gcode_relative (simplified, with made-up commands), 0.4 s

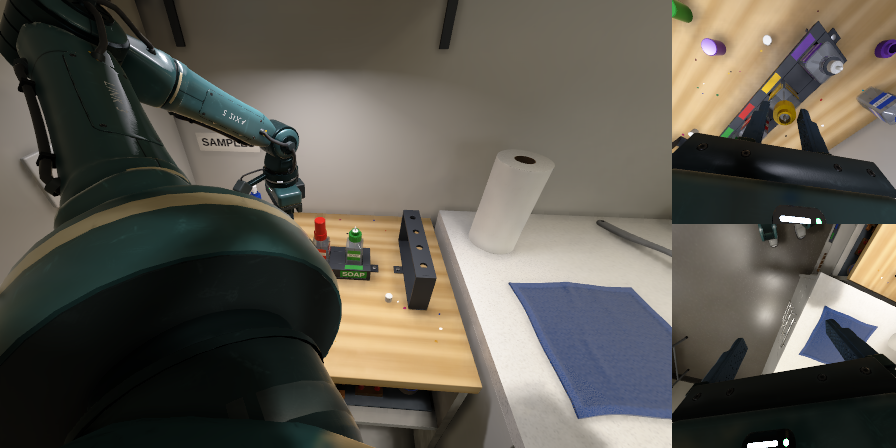R 401 -111 1240, 0 0 -100, 0 100 0, 110. L 236 589 1000, -4 1 -100, 7 100 1, 40. Base. Head 60 38. Camera 72 75 1418, 40 68 -61, 87 -50 0

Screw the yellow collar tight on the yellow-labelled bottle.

T2 G91 G1 X0.1 Y0.6 Z-0.3 A0.2 B-1.1 C0.0 S25.1
